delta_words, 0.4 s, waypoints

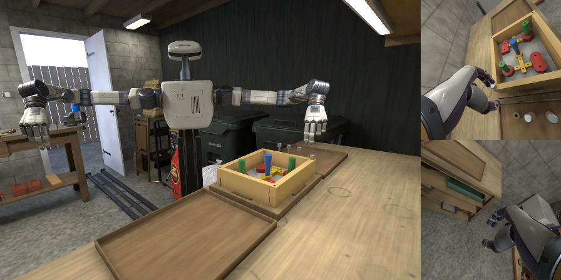R -618 182 744, 0 100 1, 50 1 -87, 38, tips 15 20 125, 24 73 125, 7 73 125, -10 40 66, -22 39 60. L 395 217 821, 1 100 2, 43 -3 90, 43, tips 15 -17 124, 24 -76 125, 7 -75 125, -10 -41 64, -22 -40 58. Base. Camera 384, -1 24 97, 100 4 0

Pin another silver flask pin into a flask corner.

R right 0 tipaway 0 open 1t500500500i500501500m500500500r500500500l500500500 L down 8 away 80 tipnear 1 cw 17 tipleft 1 close 1t500500500i500501500m500500500r500501501l501500502 B500500500
